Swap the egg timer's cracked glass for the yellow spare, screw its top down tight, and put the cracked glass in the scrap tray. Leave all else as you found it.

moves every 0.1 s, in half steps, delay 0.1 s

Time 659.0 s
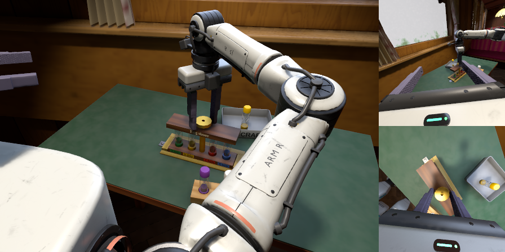C537 R510610400500600500577500563055e544553334 L414561388586513550551498414128e335622333

R500502500500392500500
R500500500500392500500e500502502
R500500500500392500500
R500500500500392500500
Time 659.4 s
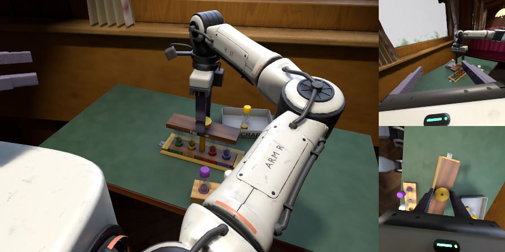C537 R510610400500600500495500600055e545554335 L414561388586513550551498414128e335622333

R502500500500394500500
R500500500500394500500
R500500500498392500500
R500500500498392500500e498496500
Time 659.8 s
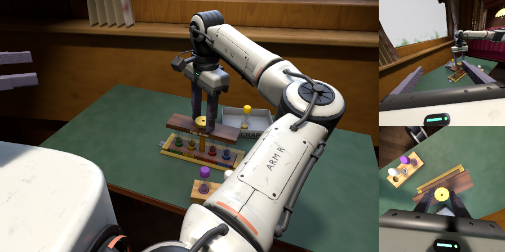C537 R510610400500600500430500571055e545555335 L414561388586513550551498414128e335622333

R500500500500392500500
R500500500500392500500
R500502500500396500500
R500500502500412500500
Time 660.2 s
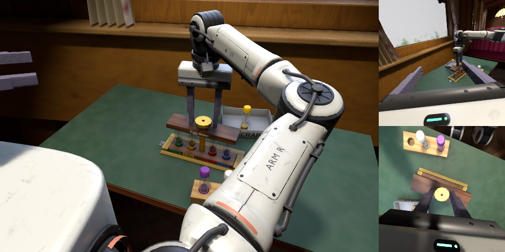C537 R510610400500600500400500498055e545556335 L414561388586513550551498414128e335622333

R500498500500434500478
R500500500500462500500
R500502500500486500500
R500500500500496500500
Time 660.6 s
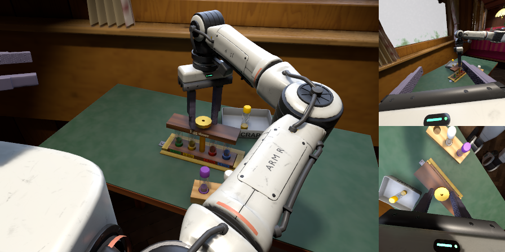C537 R510610400500600500406500466046e545556335 L414561388586513550551498414128e335622333

hold
hold
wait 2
R500500500500524500500
R500500500500550500500
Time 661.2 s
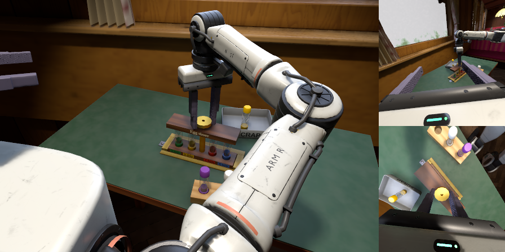C537 R510610400500600500404500472045e545556335 L414561388586513550551498414128e335622333

R500500500500576500500
R500500500500598500500
R500500500500608500500
R500500500500608500500
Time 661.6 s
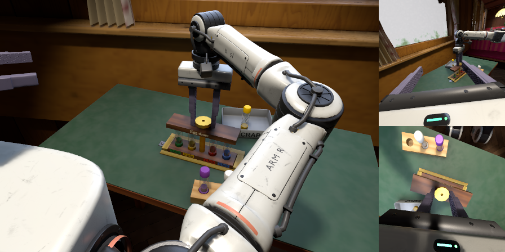C537 R510610400500600500408500540045e545556335 L414561388586513550551498414128e335622333

R500500500500608500500e500492498
R500500500500608500500
R500500500500608500500
R500500500500608500500
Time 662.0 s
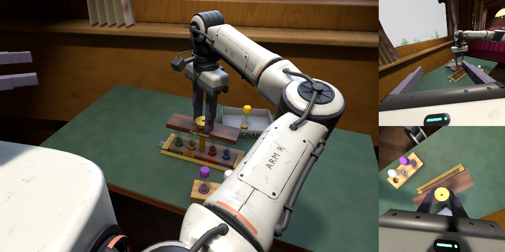C537 R510610400500600500467500595045e545555335 L414561388586513550551498414128e335622333

R498500500500608500500
R498500500500610500500
R498500500500610500500e498488500
R500500500500608500500
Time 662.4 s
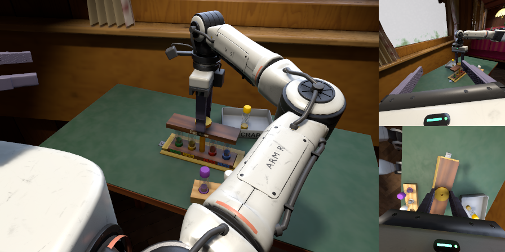C537 R510610400500600500549500587045e545553334 L414561388586513550551498414128e335622333

R500500500500608500500
R500500500500608500500
R500500500500608500500
R500500500500608500500
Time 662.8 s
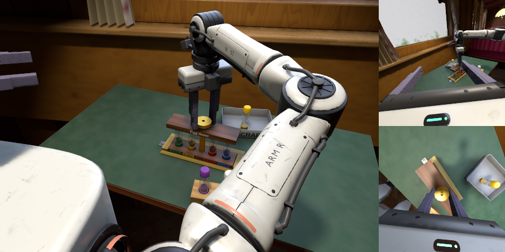C537 R510610400500600500597500523045e545552334 L414561388586513550551498414128e335622333

R500500500500608500500
R500500500500608500500
R500500500500608500500e498488498
R500500500500608500500
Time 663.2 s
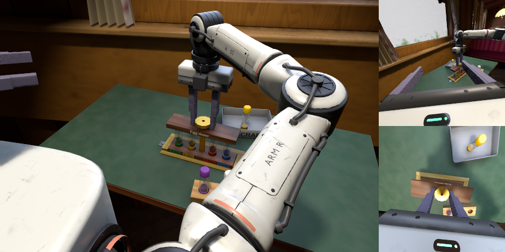C537 R510610400500600500583500444045e544551334 L414561388586513550551498414128e335622333

R500500500500610500500
R500500500500610500500
R500500500500608500500
R500500500500608500500
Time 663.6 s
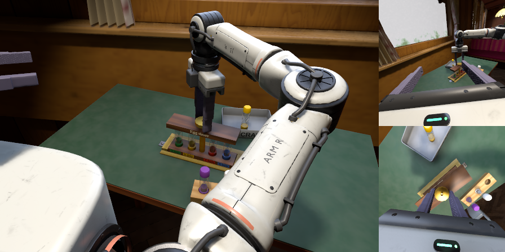C537 R510610400500600500514500401045e544549334 L414561388586513550551498414128e335622333

R500500500500608500500
R500500500500604500500e499488496
R500500500500588500500
R500500500500566500510
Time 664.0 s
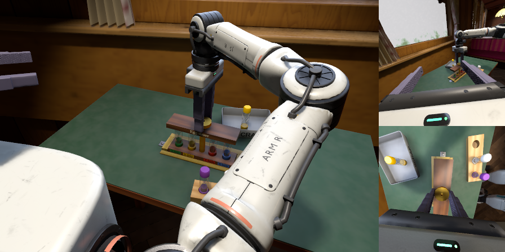C537 R510610400500600500441500419045e544547333 L414561388586513550551498414128e335622333

R500500500500538500500
hold
R500500500500482500500
R500500500500452500500
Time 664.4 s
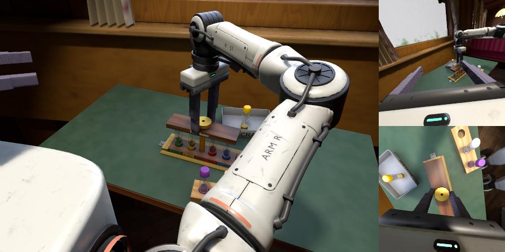C537 R510610400500600500437500423055e544547333 L414561388586513550551498414128e335622333

R500500500500424500500
R500500500500402500500
R500500500500394500500
R500500500500392500500
